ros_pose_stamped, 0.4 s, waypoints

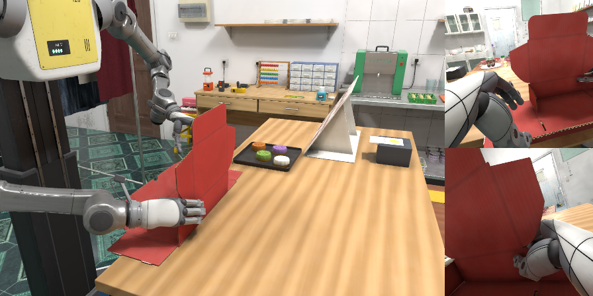R 546 -76 902, 17 87 -46, 97 -5 26, 0, tips 21 60 127, 24 73 135, 7 69 135, -12 66 131. L 384 193 953, 27 -50 -82, -96 -10 -26, 50, tips 13 -18 134, 25 -84 135, 7 -83 135, -11 -85 131. Base. Camera 943 -759 1366, -38 85 -35, 91 41 -1
right_pose: {position: {x: 0.5465, y: -0.0759, z: 0.9018}, orientation: {x: -0.571, y: -0.634, z: -0.446, w: 0.270}}
right_gripper: {position: 0.0000}
right_thumb: {thumb_x: 0.0207, thumb_y: 0.0598, thumb_z: 0.1274}
right_index: {index_x: 0.0240, index_y: 0.0726, index_z: 0.1352}
right_middle: {middle_x: 0.0067, middle_y: 0.0693, middle_z: 0.1346}
right_ring: {ring_x: -0.0117, ring_y: 0.0659, ring_z: 0.1311}
left_pose: {position: {x: 0.3840, y: 0.1929, z: 0.9529}, orientation: {x: 0.684, y: -0.665, z: 0.287, w: 0.090}}
left_gripper: {position: 0.0498}
left_thumb: {thumb_x: 0.0131, thumb_y: -0.0175, thumb_z: 0.1343}
left_index: {index_x: 0.0251, index_y: -0.0837, index_z: 0.1353}
left_middle: {middle_x: 0.0068, middle_y: -0.0833, middle_z: 0.1354}
left_ring: {ring_x: -0.0113, ring_y: -0.0845, ring_z: 0.1315}
base: {forward: 0.0000, left: 0.0000, turn_left: 0.000}

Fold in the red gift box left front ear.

right_pose: {position: {x: 0.5438, y: -0.0745, z: 0.8931}, orientation: {x: -0.577, y: -0.632, z: -0.438, w: 0.275}}
right_thumb: {thumb_x: 0.0217, thumb_y: 0.0748, thumb_z: 0.1184}
right_index: {index_x: 0.0223, index_y: 0.0526, index_z: 0.1288}
right_middle: {middle_x: 0.0059, middle_y: 0.0591, middle_z: 0.1308}
right_ring: {ring_x: -0.0114, ring_y: 0.0616, ring_z: 0.1297}
left_pose: {position: {x: 0.3262, y: 0.1977, z: 0.9218}, orientation: {x: 0.693, y: -0.685, z: 0.222, w: -0.031}}
left_gripper: {position: 0.0499}
left_thumb: {thumb_x: 0.0131, thumb_y: -0.0170, thumb_z: 0.1340}
left_index: {index_x: 0.0252, index_y: -0.0841, index_z: 0.1355}
left_middle: {middle_x: 0.0065, middle_y: -0.0838, middle_z: 0.1349}
left_ring: {ring_x: -0.0113, ring_y: -0.0847, ring_z: 0.1315}
base: {forward: 0.0001, left: 0.0000, turn_left: 0.000}
